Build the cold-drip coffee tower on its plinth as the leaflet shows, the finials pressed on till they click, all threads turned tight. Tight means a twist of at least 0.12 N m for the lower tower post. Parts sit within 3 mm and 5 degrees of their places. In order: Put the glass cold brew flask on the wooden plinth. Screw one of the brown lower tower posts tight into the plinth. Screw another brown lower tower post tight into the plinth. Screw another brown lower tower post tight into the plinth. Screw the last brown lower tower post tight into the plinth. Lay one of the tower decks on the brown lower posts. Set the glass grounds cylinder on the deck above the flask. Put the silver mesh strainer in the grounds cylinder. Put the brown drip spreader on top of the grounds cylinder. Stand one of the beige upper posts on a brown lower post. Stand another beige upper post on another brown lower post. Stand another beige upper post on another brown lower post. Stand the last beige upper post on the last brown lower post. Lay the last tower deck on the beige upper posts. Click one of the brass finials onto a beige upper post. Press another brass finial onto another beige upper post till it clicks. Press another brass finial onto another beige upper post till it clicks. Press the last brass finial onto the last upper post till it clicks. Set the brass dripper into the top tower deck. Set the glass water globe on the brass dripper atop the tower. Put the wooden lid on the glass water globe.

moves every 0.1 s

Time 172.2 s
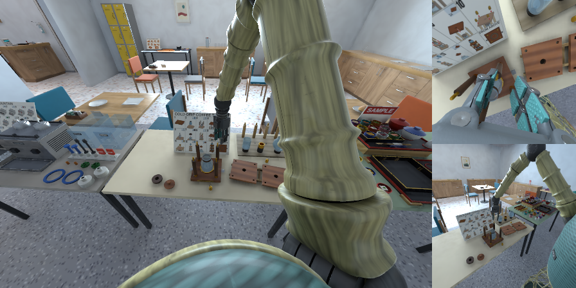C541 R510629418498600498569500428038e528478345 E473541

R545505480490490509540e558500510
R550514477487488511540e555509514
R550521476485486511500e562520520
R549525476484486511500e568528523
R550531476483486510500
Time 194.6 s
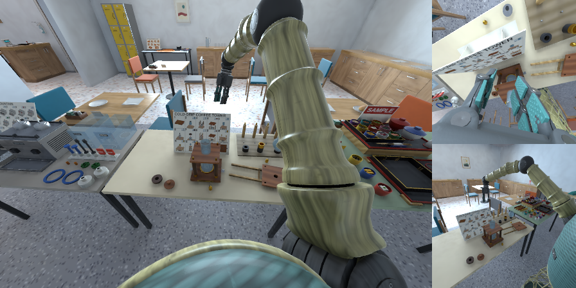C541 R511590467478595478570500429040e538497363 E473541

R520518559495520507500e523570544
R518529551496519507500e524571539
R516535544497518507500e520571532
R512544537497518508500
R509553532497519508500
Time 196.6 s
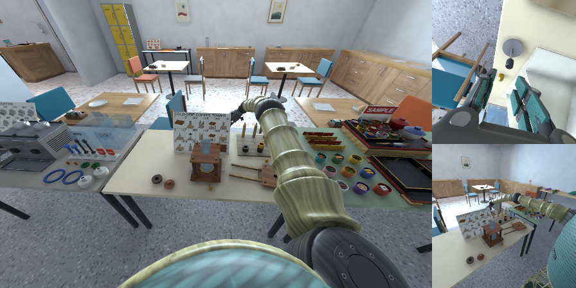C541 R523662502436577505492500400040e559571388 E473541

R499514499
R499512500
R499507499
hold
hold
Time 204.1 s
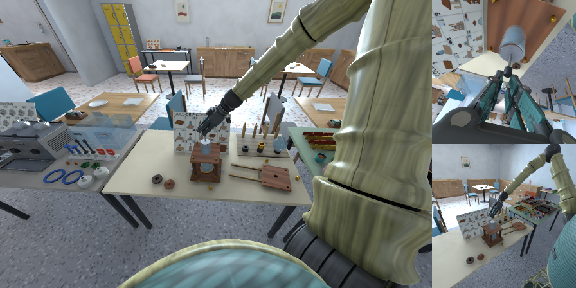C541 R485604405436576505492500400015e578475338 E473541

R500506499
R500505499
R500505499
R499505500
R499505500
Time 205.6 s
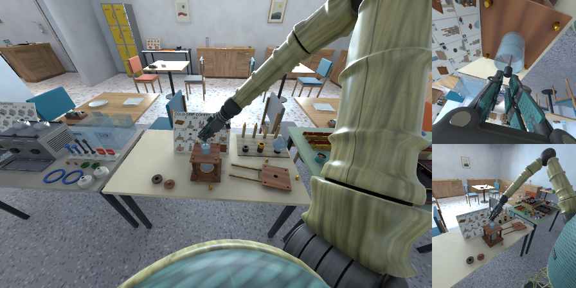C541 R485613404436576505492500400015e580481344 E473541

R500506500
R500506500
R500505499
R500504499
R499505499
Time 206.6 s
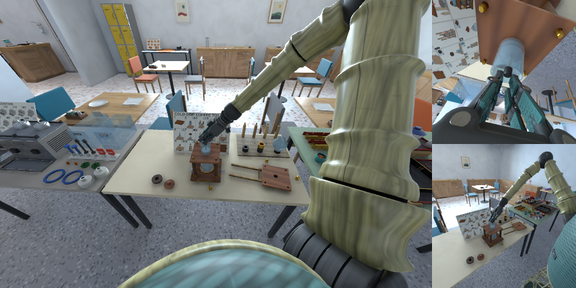C541 R485620404435576505492500400015e582486349 E473541

R499505500
R500505499
R500505499
R500505500
R500500500
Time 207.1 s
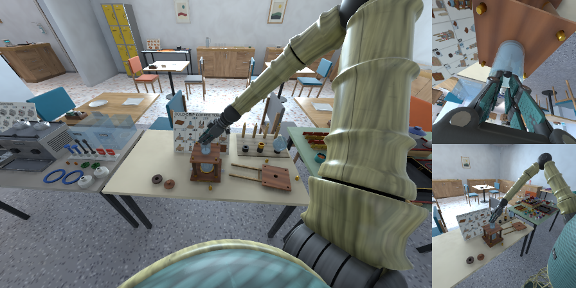C541 R485622405435576505492500400015e582488350 E473541

hold
hold
hold
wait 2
R500500499500500500510
R500500499500500500505
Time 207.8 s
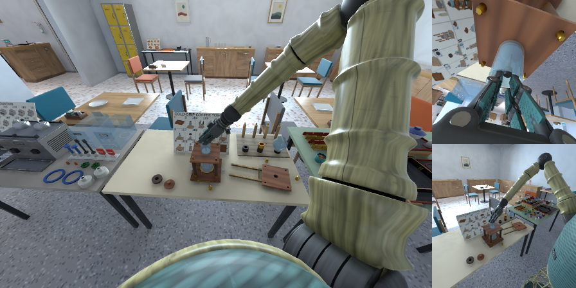C541 R485622404435576505492500400022e582487350 E473541

hold
hold
R499499500
hold
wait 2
R500490500
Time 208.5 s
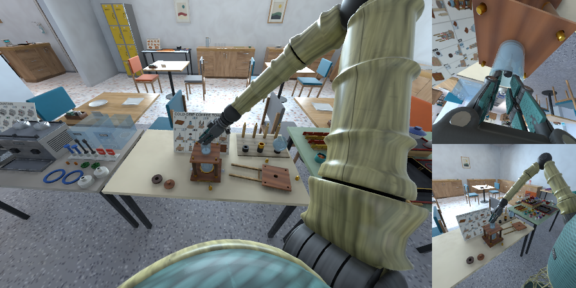C541 R485621404435576505492500400020e582487350 E473541

R499481499
R493479497
R485486495500498499500
R475497494500491497500
R468508492500482495540
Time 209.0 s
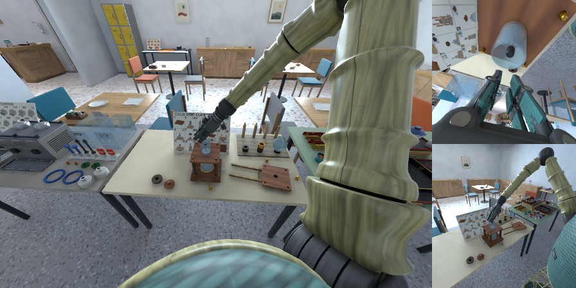C541 R477615402437578499501500400020e574481346 E473541

R465515490501474493540
R465518489502469492540
R466520489502467492540
R466521490503467492527
R467522490505467492500
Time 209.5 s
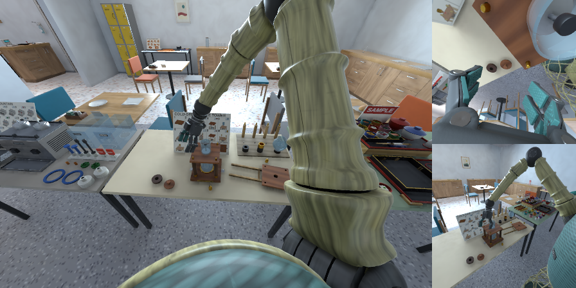C541 R461624397456586474551500414089e542485354 E473541

R468522490506467493500
R468523490507467494500
R469524491507467495500
R468524491508467496500e453520501
R469524492509467497500
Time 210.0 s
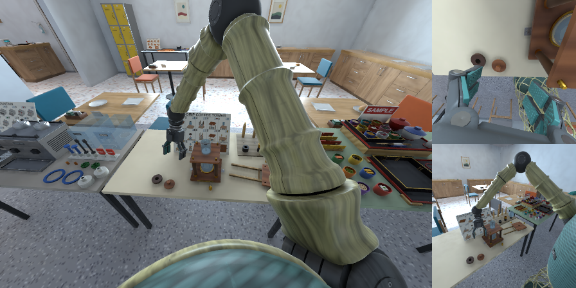C541 R442638392488594467594500466090e513496356 E473541

R469524491509467498500
R469525491509468499500
R469525492509467500500
R470525492510467501500
R471526492510467502500
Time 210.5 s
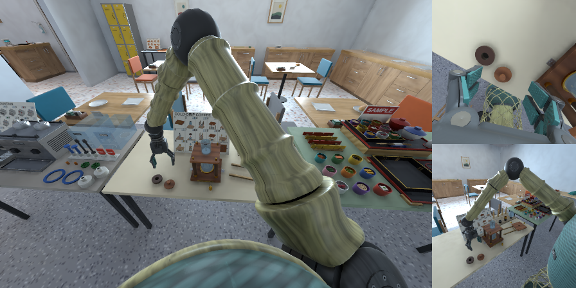C541 R426652388505598482596500527090e491505353 E473541

R471527492509467503500
R471528492508468505500
R473529493508468506500
R477528494507470506500e488519503
R481526495505474506500e492518505
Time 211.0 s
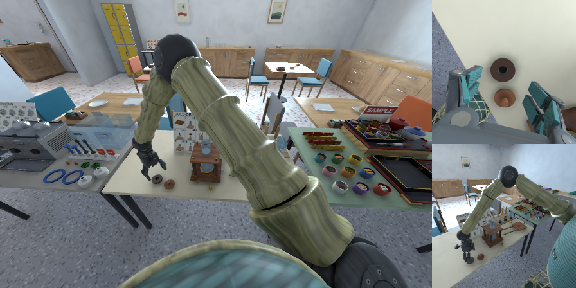C541 R412667385503600498565500576090e479516352 E473541

R488523497503484504500e493516504
R493518498502494502500e494513502
R497510499e497507501
Re499502500
hold
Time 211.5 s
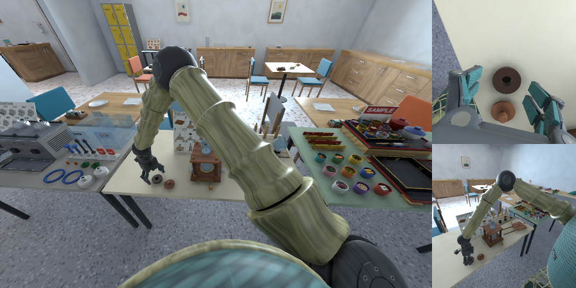C541 R409674384500600500557500582090e476521353 E473541

hold
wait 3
R501500500
hold
hold
hold
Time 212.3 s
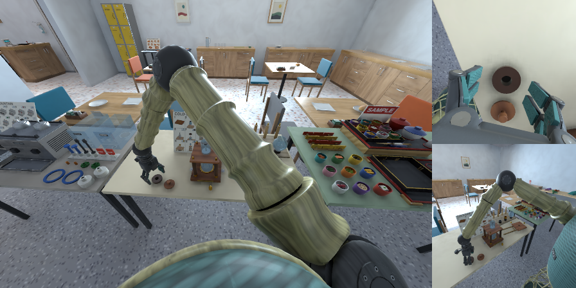C541 R410674384500600500557500582090e476521353 E473541

R501506501
R501512503
R501515503
R501513503500499501500
R501511501
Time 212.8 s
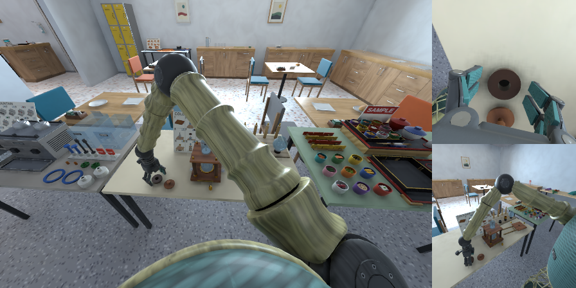C541 R410679385500600500557500582090e476526355 E473541

R501509500
R500505500
hold
hold
hold
R500500500500500500466
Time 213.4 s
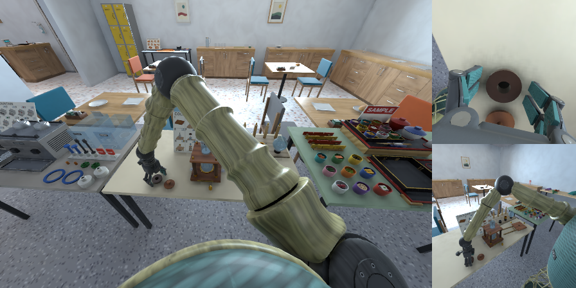C541 R410682386499600500556500583090e475528355 E473541

hold
hold
hold
hold
hold
R500498500
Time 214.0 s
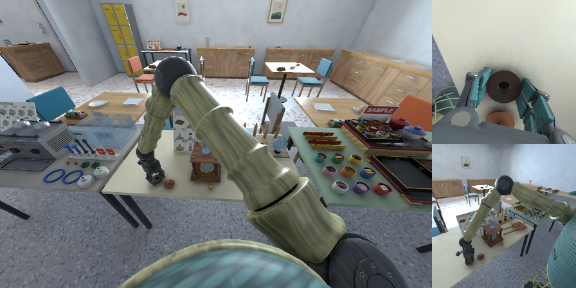C541 R410682386499600500556500583061e475528355 E473541

R500493500
R500486500
R500478499
R500474499
R500477500
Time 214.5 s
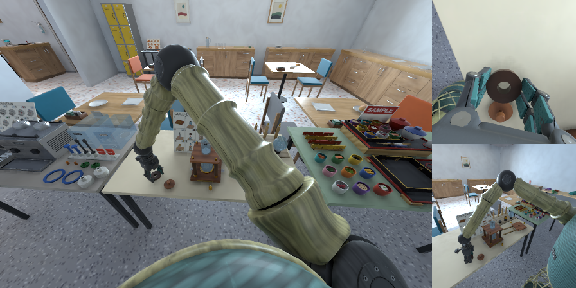C541 R410673386499600500556500583061e477521354 E473541

R500485500
R500493500
R500497500
hold
hold
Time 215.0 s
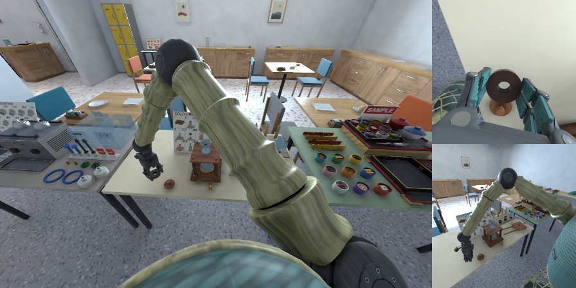C541 R410669386499600500556500583061e479518353 E473541

R502491500
R507480502
R518466505
R528457507
R537453510
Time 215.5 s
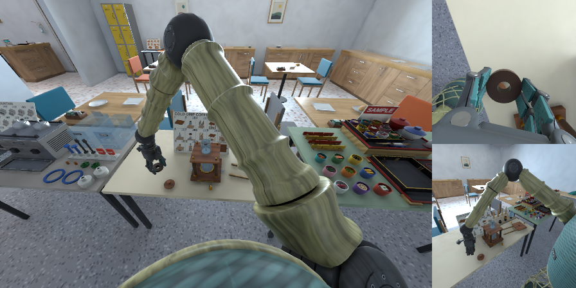C541 R419654388499600500556500583061e487507352 E473541

R542453511e546463501
R545455511
R546457512
R548457512
R549458512
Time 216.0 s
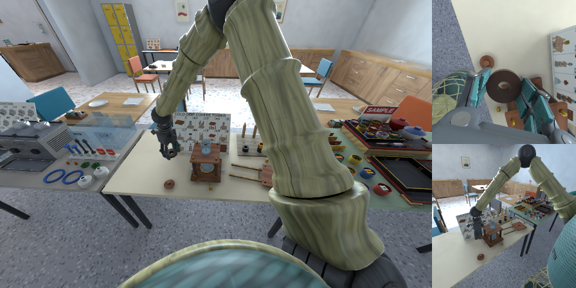C541 R444631394499600500556501583061e512488350 E473541

R550460513
R550462513e552479493
R552464514e554481492
R554467514e552484490
R553475513e547488491
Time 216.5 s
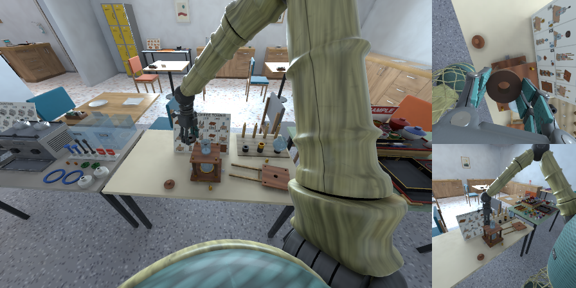C541 R471612400498600500556501583061e541476345 E473541

R549484512e541493494
R539499510e528499499
R528512507e515505505
R515518504e503507507
R506517502500501499500e497507507
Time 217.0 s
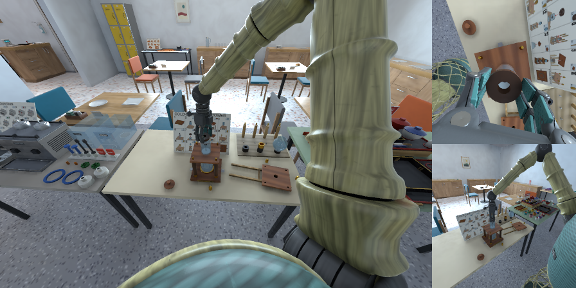C541 R487615404499600500556501583061e554476345 E473541

R502511500
hold
hold
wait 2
R499500500
hold
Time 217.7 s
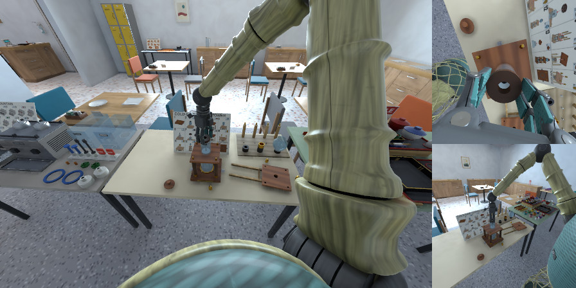C541 R487616404500600500557501582061e553477346 E473541

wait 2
R500500500
R501502500
R502504500
R502505500
R501505500
